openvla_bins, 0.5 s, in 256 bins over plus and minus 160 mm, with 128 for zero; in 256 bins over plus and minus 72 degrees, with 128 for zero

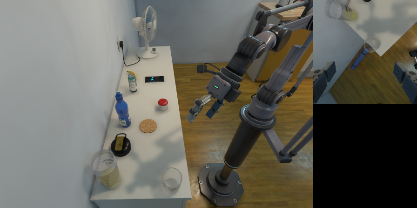R 134 46 531, -43 78 46, 70 -4 71, 106. Camera 1558, -4 -72 -69

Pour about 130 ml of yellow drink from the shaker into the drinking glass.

57 165 161 93 161 153 255
